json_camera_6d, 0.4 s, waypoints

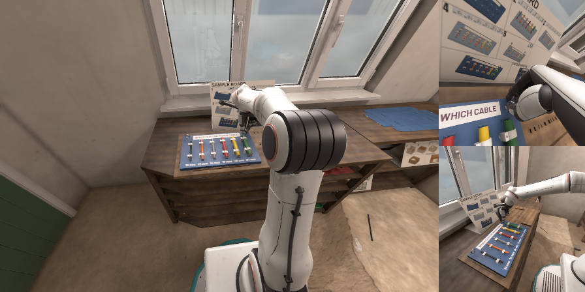R 147 -93 873, -1 74 67, 49 -58 65, 1, tips 22 58 175, 30 84 178, 6 76 175, -14 57 94, -30 56 85. Base. Head -7 42. Camera 578, 0 -74 -67
{"arm": {"position": [0.147, -0.093, 0.873], "rotation": [-0.871, -0.332, 0.362, 0.491, -0.579, 0.651], "gripper": 0.001, "thumb": [0.022, 0.058, 0.175], "index": [0.030, 0.084, 0.178], "middle": [0.006, 0.076, 0.175], "ring": [-0.014, 0.057, 0.094], "little": [-0.030, 0.056, 0.085]}, "base": [0.000, 0.000, 0.000], "head": [-0.122, 0.733]}

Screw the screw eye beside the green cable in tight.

{"arm": {"position": [0.150, -0.097, 0.876], "rotation": [-0.394, -0.612, 0.686, 0.919, -0.270, 0.287], "gripper": 0.000, "thumb": [0.023, 0.066, 0.173], "index": [0.030, 0.085, 0.178], "middle": [0.007, 0.068, 0.171], "ring": [-0.014, 0.057, 0.094], "little": [-0.029, 0.055, 0.084]}, "base": [0.000, 0.000, 0.000], "head": [-0.122, 0.732]}
